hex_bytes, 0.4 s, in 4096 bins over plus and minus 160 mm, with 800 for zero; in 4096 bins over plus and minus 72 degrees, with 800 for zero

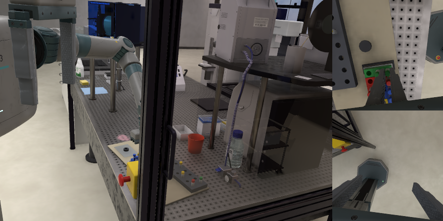R -197 151 505, 0 100 0, -14 0 -99, 128. L -49 669 1136, 0 100 0, -83 0 -56, 12. Base. Camera 1597, 2 34 94, 100 -7 0

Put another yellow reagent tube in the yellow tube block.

8008008008008008000008147B772A800800800C99800800800
